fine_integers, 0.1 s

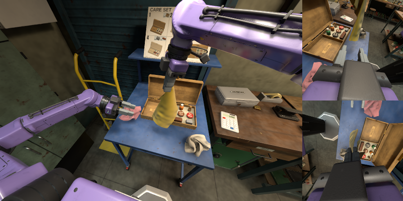R 459 50 1171, -4 14 -99, 91 42 2, 6. L 440 216 1002, 19 -92 -35, -98 -21 0, 38. Base. Camera 129 23 1412, 69 20 -69, 27 -96 0
45924,4984,117056,-16311,-25521,-1459,553,44044,21637,100237,16459,-13333,11383,3811,0,0,0

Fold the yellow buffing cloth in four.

46213,5006,117227,-14272,-26746,-1276,0,44050,20827,100115,16274,-13407,11356,3811,6,0,1
